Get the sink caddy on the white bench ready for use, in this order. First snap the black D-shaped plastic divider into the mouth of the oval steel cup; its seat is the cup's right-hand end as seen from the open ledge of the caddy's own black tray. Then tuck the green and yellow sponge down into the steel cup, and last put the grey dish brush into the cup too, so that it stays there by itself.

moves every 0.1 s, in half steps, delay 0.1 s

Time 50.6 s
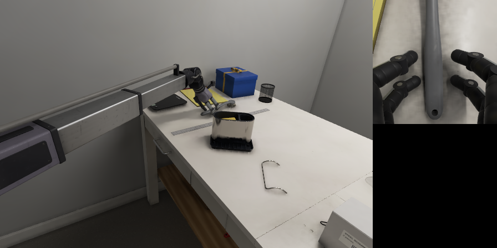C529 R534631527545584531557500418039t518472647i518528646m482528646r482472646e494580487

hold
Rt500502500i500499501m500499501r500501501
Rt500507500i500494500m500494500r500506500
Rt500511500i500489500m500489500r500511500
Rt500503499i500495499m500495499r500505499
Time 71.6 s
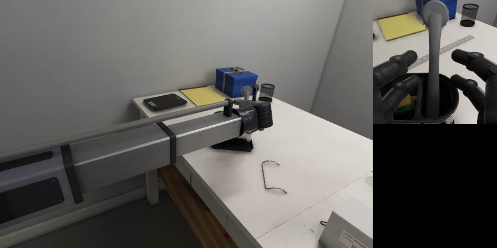C529 R563596455511529595599499488046t519469646i518531647m482530647r482469647e534578384

R490484417508500499500t500488500i500512500m500513500r500488500
R490482419508500499500m500508500
R491484433508500499500
R492488447506500500500
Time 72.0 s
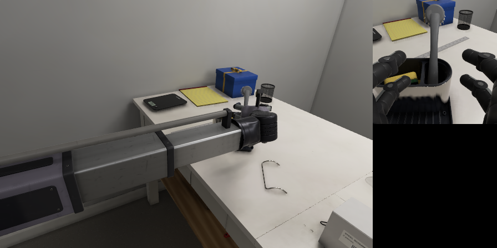C529 R560592439512523597599499488069t519457646i518542647m482542647r482458647e531578368

R495492464504500500500r500499500
R496494478
R499496492502500500500
R500498498
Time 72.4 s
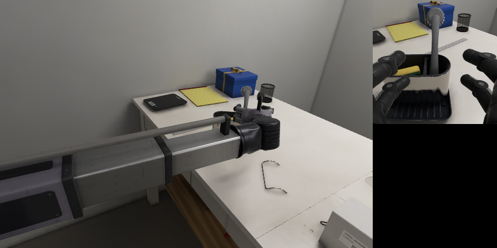C529 R559591433512521597599499488069t519457646i518542647m482543647r482457647e530578363

hold
hold
hold
hold
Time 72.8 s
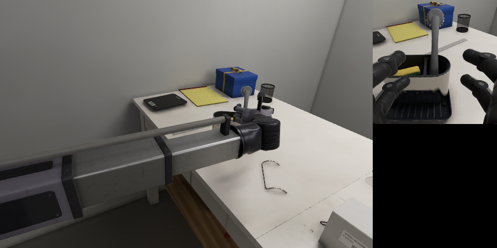C529 R560591433512521597599499488069t519457646i518542647m482543647r482457647e530578363

hold
hold
hold
hold
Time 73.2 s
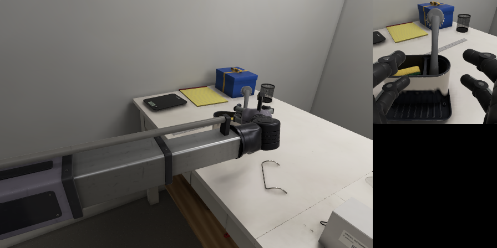C529 R560591433512521597599499488069t519457646i518542647m482543647r482457647e530578363

done
